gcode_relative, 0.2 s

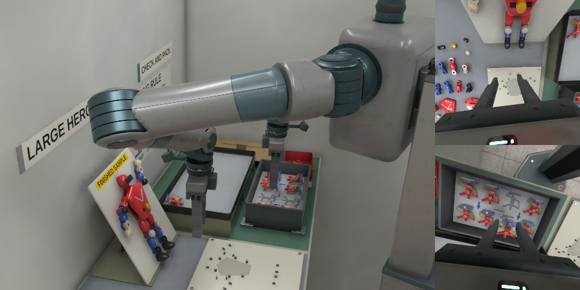R 391 -154 111, 0 0 -100, -47 88 0, 48. L 394 259 151, 0 0 -100, 47 -89 0, 54. Base. Camera -278 1175 907, 51 -75 -41, -82 -57 2

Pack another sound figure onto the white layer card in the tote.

T1 G91 G1 X1.0 Y0.0 Z-4.9 A0.0 B0.0 C0.0 S44.1
